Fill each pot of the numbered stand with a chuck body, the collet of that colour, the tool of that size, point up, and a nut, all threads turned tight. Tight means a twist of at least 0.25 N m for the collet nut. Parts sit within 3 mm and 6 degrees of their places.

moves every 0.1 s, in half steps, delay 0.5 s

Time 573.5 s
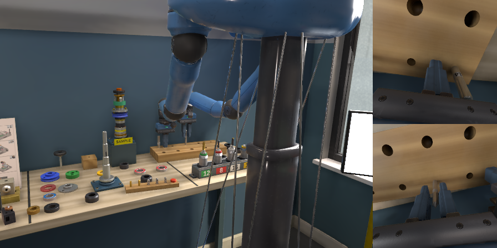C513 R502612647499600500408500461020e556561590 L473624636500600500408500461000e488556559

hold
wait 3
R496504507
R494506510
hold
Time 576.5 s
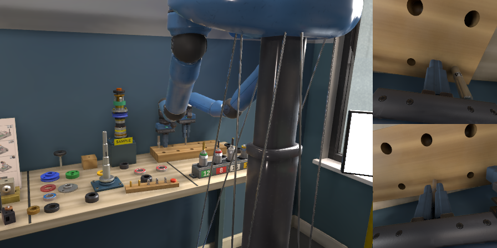C513 R501613648501600500408501461009e555560591 L473624636500600500408500461000e488557559

hold
R495486505
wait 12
R495486505
hold
hold
hold
hold
hold
hold
hold
hold
hold
hold
R495486505
hold
hold
hold
hold
hold
hold
hold
hold
hold
hold
hold
R495486505
hold
hold
hold
hold
hold
hold
hold
hold
hold
hold
hold
R495486505
hold
hold
hold
hold
hold
hold
hold
hold
hold
hold
R495486505
hold
hold
hold
hold
hold
hold
hold
hold
hold
hold
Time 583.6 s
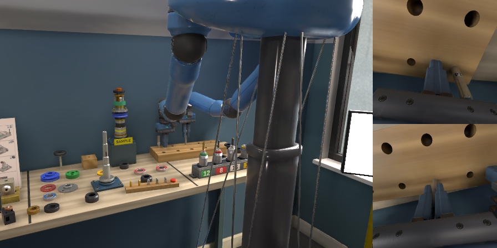C513 R501612648501600499408501461009e555560591 L473624636500600500408500461000e488557559

R495486505
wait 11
R495486505
hold
hold
hold
hold
hold
hold
hold
hold
R495486505
hold
hold
hold
hold
hold
hold
hold
hold
R495486505
hold
hold
hold
hold
hold
hold
hold
hold
R495486505
hold
hold
hold
hold
hold
hold
hold
hold
R495486505
hold
hold
hold
hold
hold
hold
hold
R495486505
hold
hold
hold
hold
hold
hold
hold
R495486505
hold
hold
hold
hold
hold
hold
hold
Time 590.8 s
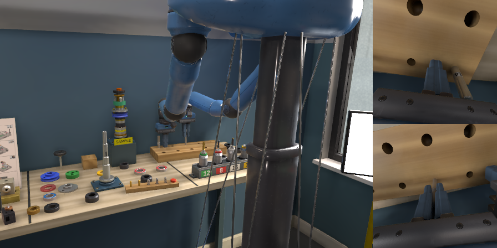C513 R501612648501600499408501461009e555560591 L473624637500600500408500461000e488557559

R495486505
hold
hold
hold
hold
hold
hold
hold
R495486505
hold
hold
hold
hold
hold
hold
R495486505
hold
hold
hold
hold
hold
hold
R495486505
hold
hold
hold
hold
hold
hold
R495486505
hold
hold
hold
hold
hold
hold
R495486505
hold
hold
hold
hold
hold
hold
hold
hold
R495486505
hold
hold
hold
hold
hold
hold
hold
hold
R495486505
hold
hold
hold
hold
hold
hold
hold
hold
R495486505
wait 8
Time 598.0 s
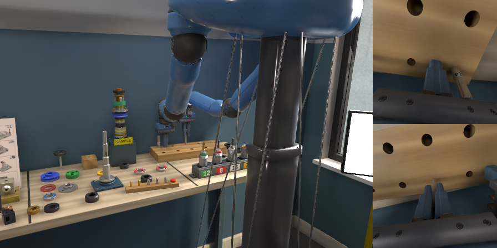C513 R501611648501600499408501461009e555560591 L473624637500600500408500461000e488557559

R495486505
hold
hold
hold
hold
hold
hold
hold
hold
hold
R495486505
hold
hold
hold
hold
hold
hold
hold
hold
R495486505
hold
hold
hold
hold
hold
hold
hold
R495486505
hold
hold
hold
hold
hold
hold
hold
hold
R495486505
hold
hold
hold
hold
hold
hold
hold
hold
hold
R495486505
hold
hold
hold
hold
hold
hold
hold
hold
hold
R495486505
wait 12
R495486505
hold
hold
